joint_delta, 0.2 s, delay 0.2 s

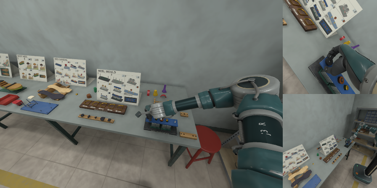R joints 100 39 -128 114 -141 51 -88, 529 -89 105, 0 -2 -100, 99 15 0, 34, tips 15 22 125, 24 71 125, 6 71 125, -10 40 66, -21 39 59. Torso joints 738. Base. Camera 138 -11 668, 75 -5 -66, -7 -100 0

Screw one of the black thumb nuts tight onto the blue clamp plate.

R572509400452593221196501t500500500m500500500r500500500l500500500 B500500500
